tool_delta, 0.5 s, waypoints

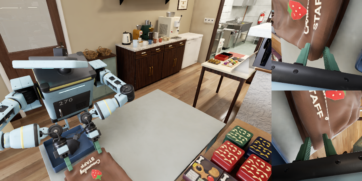R -349 763 475, 38 80 -47, 49 -61 -63, 31. L -218 763 579, 37 79 -49, -48 61 63, 34. Base. Camera 1649, 0 51 86, 100 0 0

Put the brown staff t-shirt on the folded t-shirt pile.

R500493450506500500503 L502506450494500500497 B500500500
